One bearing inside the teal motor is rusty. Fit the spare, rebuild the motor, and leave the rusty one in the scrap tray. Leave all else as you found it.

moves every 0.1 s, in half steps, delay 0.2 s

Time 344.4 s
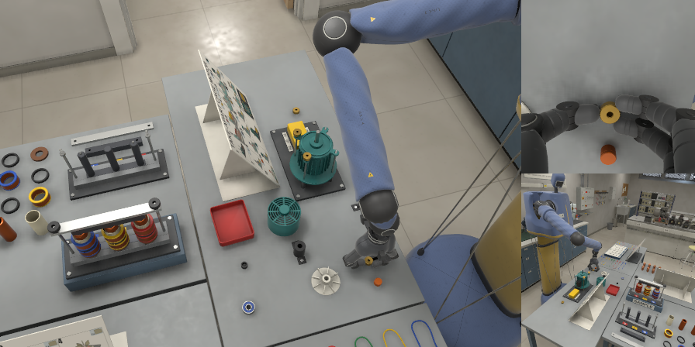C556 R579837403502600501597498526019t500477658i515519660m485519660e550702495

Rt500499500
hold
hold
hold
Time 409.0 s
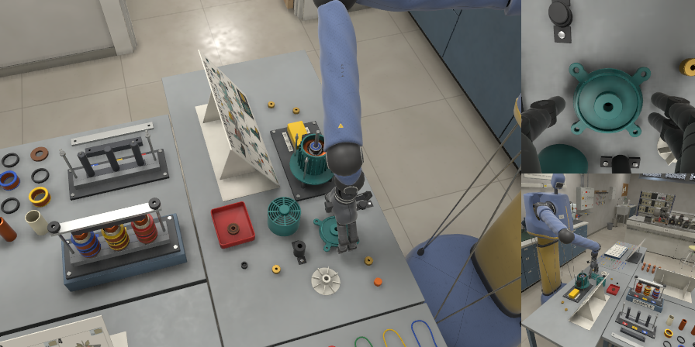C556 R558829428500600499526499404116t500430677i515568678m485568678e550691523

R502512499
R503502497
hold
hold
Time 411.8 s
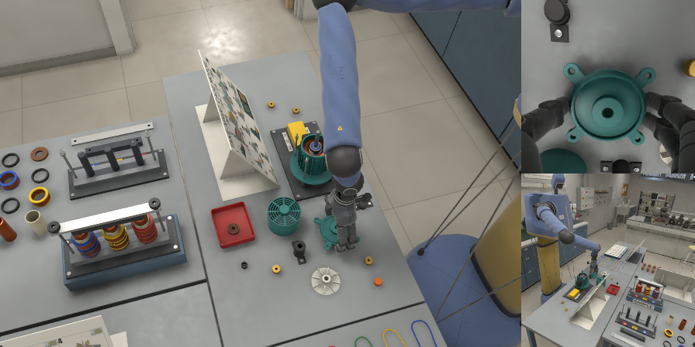C556 R558829428500600499526498404096t500439677i515557678m485557678e550690523

hold
hold
hold
R502472499
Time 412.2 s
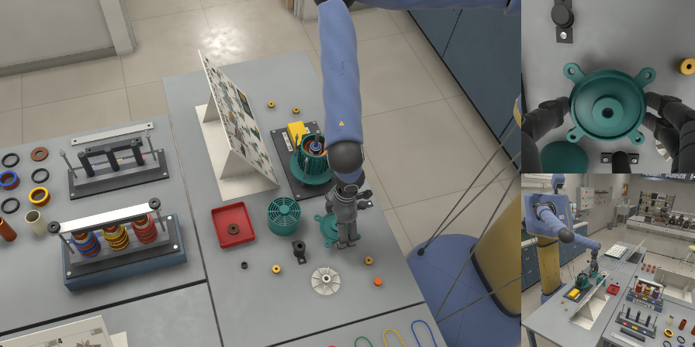C556 R558826428500600499526499404096t500439677i515557678m485557678e550688524

R503444501e498464512
R500414506e500444522
R497398514e502434532
R495388524
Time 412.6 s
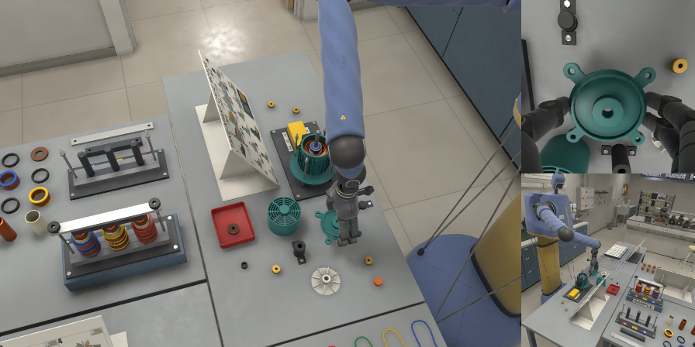C556 R558816428500600498526498404096t500439677i515557678m485557678e550682526

R493390535
R487392548e519430563
R487398557e524430570
R483406565
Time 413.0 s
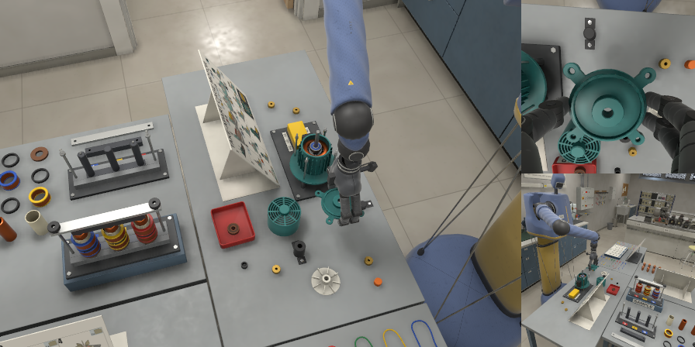C556 R556794436500600498526498404096t500439677i515557678m485557678e552668537

R484416573
R479418580
R478428589
R478440595e556470594
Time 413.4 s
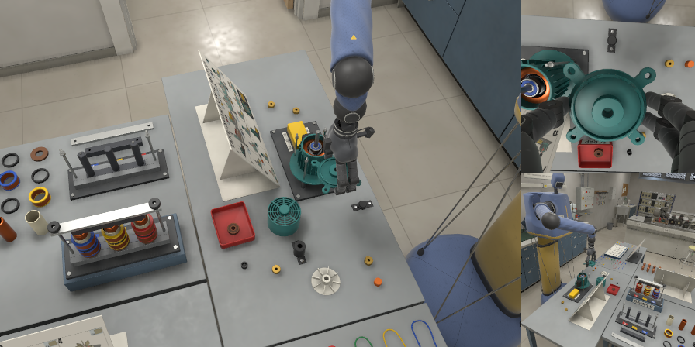C556 R551777451500600498526498404096t500439677i515557678m485557678e560656554

R477450598e558470589
R475464599e558462578
R476478596e557470572
R482504572e541496552
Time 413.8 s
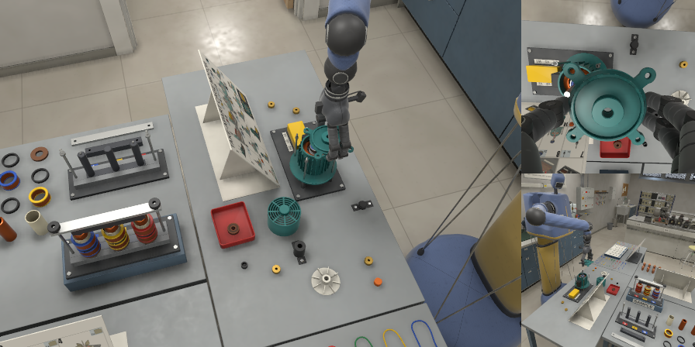C556 R546767472500600498526498404096t500439677i515557678m485557678e572649573

R488522546e522516532
R496530521e505518513
R502530506e500518504
R504516498e501512502
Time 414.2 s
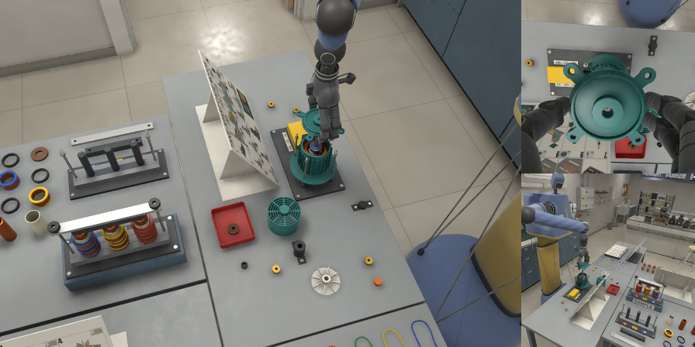C556 R543771483501600498526498404096t500439677i515557678m485557678e577650580

R504502498e502506504
hold
hold
hold
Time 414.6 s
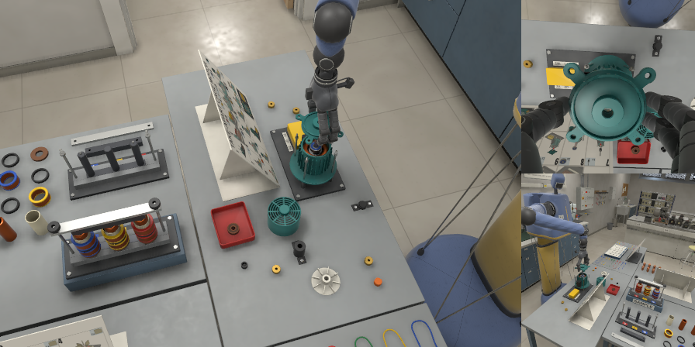C556 R543773483500600499526499404096t500439677i515557678m485557678e577650580

hold
R500494496
hold
hold
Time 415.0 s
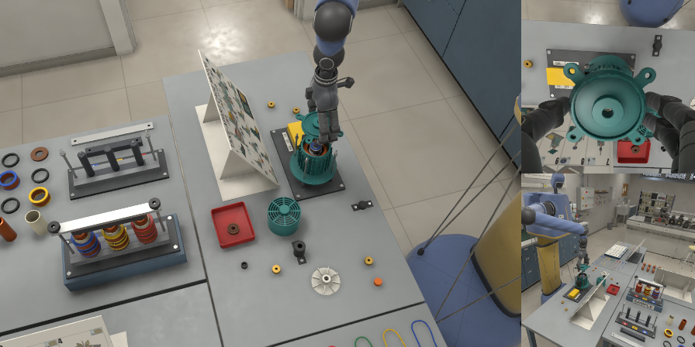C556 R543773483500600499526499404096t500439677i515557678m485557678e577651580

hold
R503506497
R503518497
R503526497
R503528497
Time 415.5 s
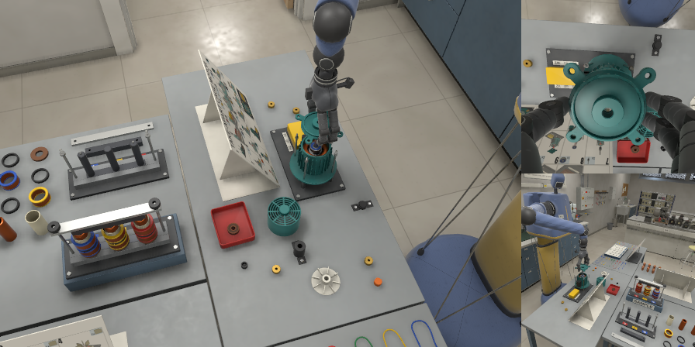C556 R543774483500600499526499404096t500439677i515557678m485557678e576652579

R503530497
R504532498
R504530498
R504532498e497516497
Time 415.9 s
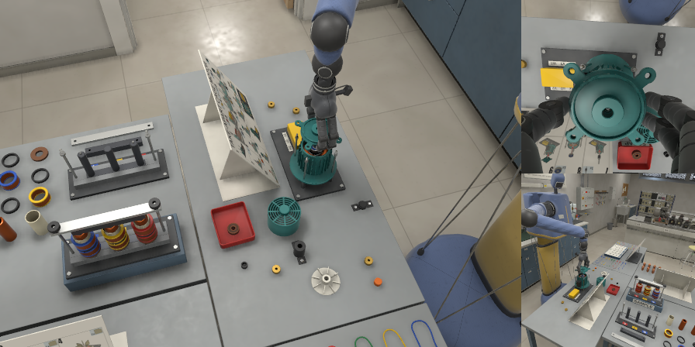C556 R543781483501600499526499404096t500439677i515557678m485557678e575656578

R501530497e497514497
R501528497e497516499
R504522498e500516500
R504516498e501512502
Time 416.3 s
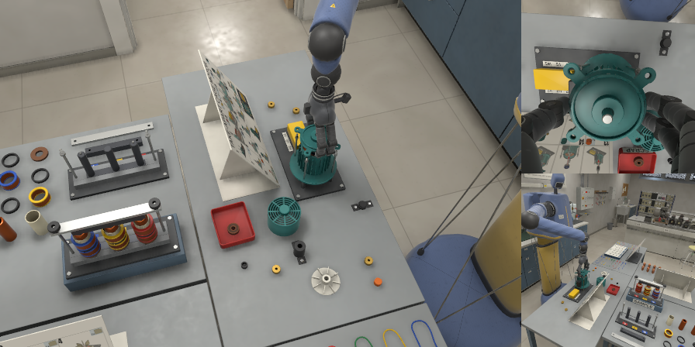C556 R543789483501600499526499404096t500439677i515557678m485557678e573659576

R504512498e501512502
R502508499e499508503
R504514498e498508501
R501514497
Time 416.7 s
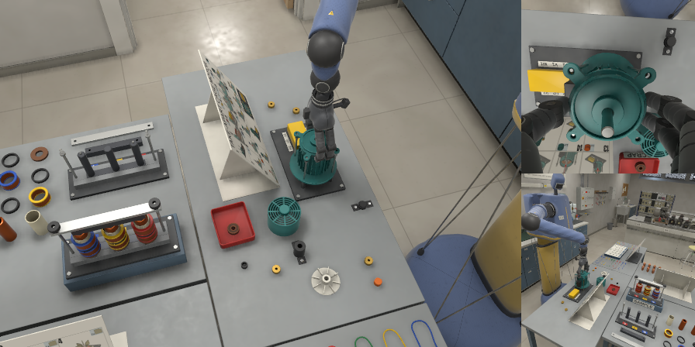C556 R543793483500600499526499404096t500438677i515557678m485556678e573661576

R502508499
hold
hold
R503498497t500513500i500492500m500491500
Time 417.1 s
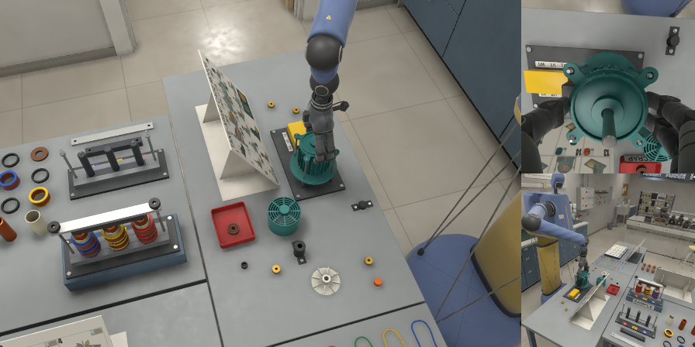C556 R543796483500600499526499403093t500439677i515555678m485555678e572661575

Rt500504500i500497500m500497500
Rt500499500i500501500m500501500
Rt500498500i500503500m500503500
Rt500497500i500504500m500504500
Rt500497500i500505500m500505500
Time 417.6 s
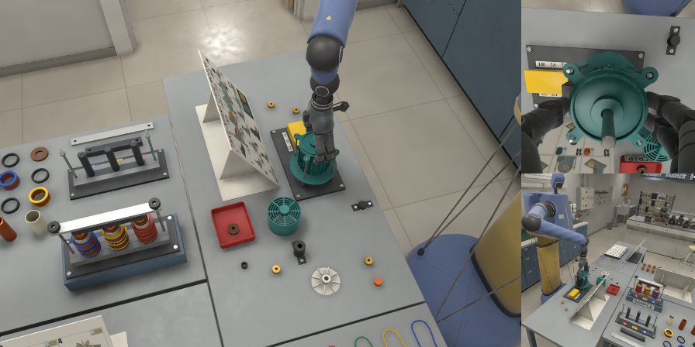C556 R543796483500600499526499404096t500437676i515556679m485555678e572661575

Rt500491500i500511500m500511500
Rt500493500m500510500
Rt500496500
Rt500501500
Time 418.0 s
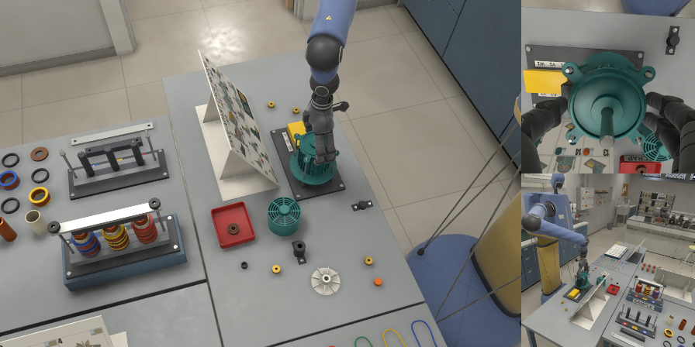C556 R543796483500600499526499404110t500431677i515564679m485563679e572661575

hold
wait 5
R504496500
hold
hold
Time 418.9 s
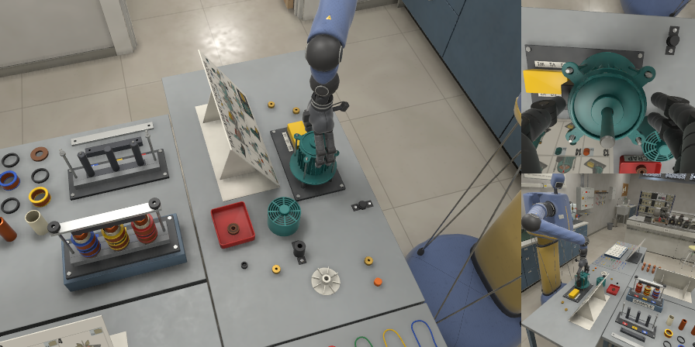C556 R543796483500600499526499404115t500430677i515568679m485568678e573661575

hold
R502476499t500510500i500493499m500493499
R504454498t500513500i500490499m500489499
R504438498i500489500m500489500
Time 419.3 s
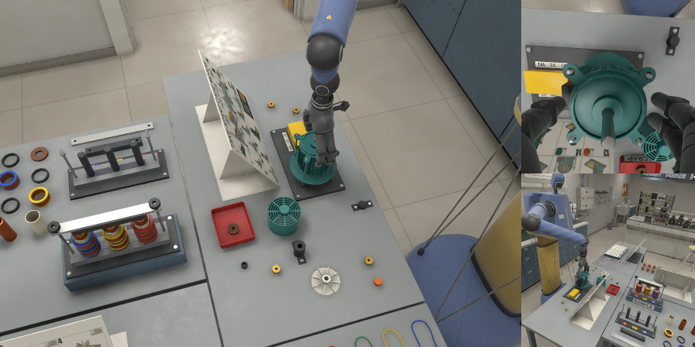C556 R543794483500600499526499404112t500432677i515567678m485567678e573661576

R503432497t500506500i500488500m500487500
R501428497t500503500i500487500m500487500e511468511
R500426500t500503500i500488497m500488496e513464512
R496422510t500506500i500488491m500488490e521466520
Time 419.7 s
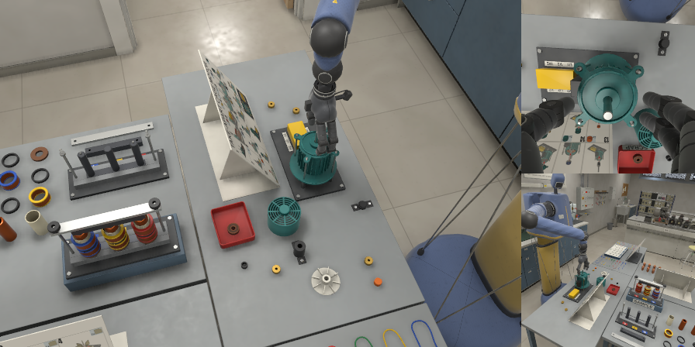C556 R543781483500600498526499404086t500443677i515552678m485551678e576655579

R491426525t500508500i500487484m500487483e529474529
R481442549t500511493i500488485m500489486e536484540
R473468567t500512489i500490491m500490492e540496546
R467498583t500512484i500491496m500492497e541510548
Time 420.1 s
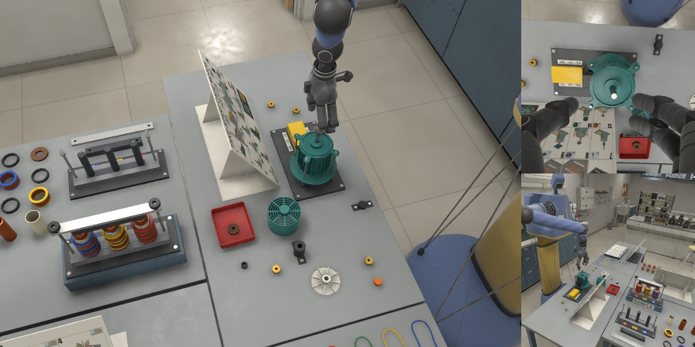C556 R541767489500600498526498404060t500452676i515535664m485535663e581649584

R463522590t500511487i500496499e540522546
R462538591500500500500t500509493i500496500m500496500e536526541
R464548588t500506497i500498500m500498500e531532533
R466554585t500505500e530526531
